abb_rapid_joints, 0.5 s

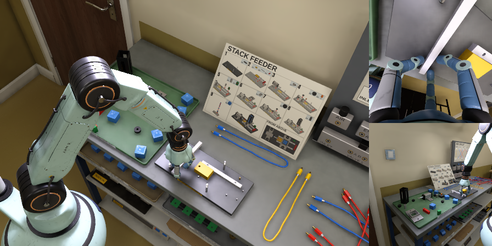R joints 30 26 119 5 30 60, 364 -212 931, 0 0 -100, -7 -100 0, 30, tips 0 -23 146, 20 11 147, -20 12 146. Torso joints 310. Base. Camera -181 -621 2104, 49 35 -80, 57 -82 -1
MoveAbsJ [29.7,26.2,118.9,5.3,30.5,60.0], vmax, fine, tool0;
g_MoveTo 30.1;
Set_thumb [0.0,-23.1,146.4];
Set_index [19.9,11.1,146.7];
Set_middle [-20.1,11.8,146.4];
Set_torso [309.9];
Set_base [0.0,0.0,0.0];

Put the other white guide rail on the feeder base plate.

g_MoveTo 13.8;
Set_thumb [0.0,-17.0,146.6];
Set_index [11.6,6.7,146.7];
Set_middle [-13.2,7.3,146.5];
